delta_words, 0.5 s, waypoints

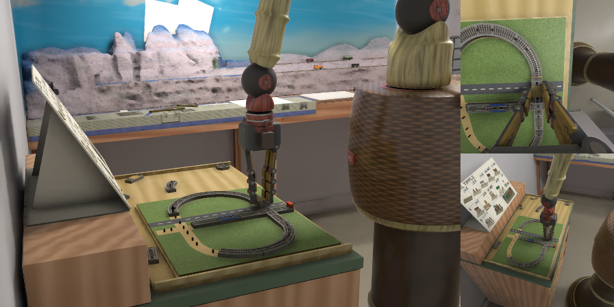R 63 412 1181, 0 100 0, 93 0 36, 23. Base. Camera 468, -1 25 97, 100 3 0

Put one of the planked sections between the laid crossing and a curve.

R down 12 away 1 tipaway 0 close 10 B500500500
